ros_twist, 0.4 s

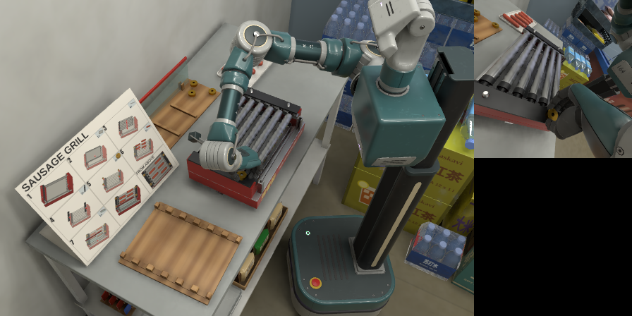R 430 49 129, 1 0 -100, -69 -72 -1, 18, tips 13 32 124, 22 63 125, 4 67 125, -13 61 122, -28 63 109. Base. Camera 479 815 1196, -3 -61 -79, -100 4 1

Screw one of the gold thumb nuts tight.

twist: {linear: {x: 0.001, y: -0.002, z: 0.000}, angular: {x: 0.00, y: 0.01, z: -0.74}}
gripper: {position: 0.000}
thumb: {thumb_x: 0.003, thumb_y: 0.000, thumb_z: 0.000}
index: {index_x: 0.000, index_y: 0.000, index_z: 0.000}
middle: {middle_x: -0.001, middle_y: -0.004, middle_z: -0.001}
ring: {ring_x: 0.000, ring_y: -0.002, ring_z: 0.000}
little: {little_x: 0.000, little_y: 0.000, little_z: 0.000}
cmd_vel: {linear: {x: 0.000, y: -0.001}, angular: {z: -0.004}}
